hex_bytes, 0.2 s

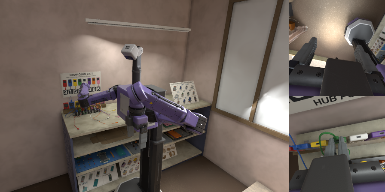R -642 608 1755, -35 76 54, 85 3 52, 11. L -20 403 651, 0 100 0, -53 0 85, 94. Base. Camera 753, 1 30 95, 100 -4 0

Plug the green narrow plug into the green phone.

7EB7FE81C7E57E7810FFC800800800800800800000800800800
